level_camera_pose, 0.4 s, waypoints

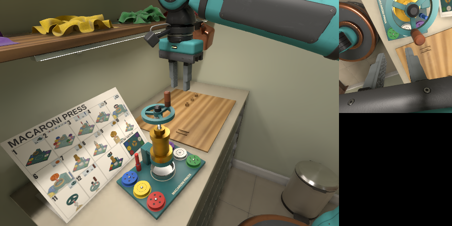R 24 192 466, 0 100 0, -77 0 64, 33. Camera 559, -2 52 85, 100 4 0
R506548367500600500423500564033

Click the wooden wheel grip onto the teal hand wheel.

R524547356500600500423500564033
